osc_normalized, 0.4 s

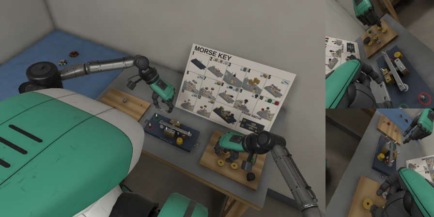R 431 -240 77, 0 0 -100, 23 97 0, 10, tips 16 29 124, 15 65 125, 6 43 74, -10 40 66, -21 39 59. L 521 54 101, 0 0 -100, 2 100 0, 24, tips 15 -20 124, 15 -74 125, 6 -45 63, -11 -43 56, -22 -42 50. Base. Camera -45 -220 849, 58 28 -77, 44 -90 1

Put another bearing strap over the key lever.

[0.000, 0.000, 0.000, 0.000, 0.000, 0.000, 0.78, 0.000, 0.000, 0.000, 0.000, 0.000, 0.000, 0.000, 0.000, 0.000, 0.000, 0.000, 0.000, 0.000, 0.000, 0.000, -0.038, -0.256, -0.030, 0.001, 0.008, -0.010, 0.81, 0.000, 0.000, 0.000, 0.000, 0.000, 0.000, 0.000, 0.000, 0.000, 0.000, 0.000, 0.000, 0.000, 0.000, 0.000, 0.000, 0.000, 0.000]
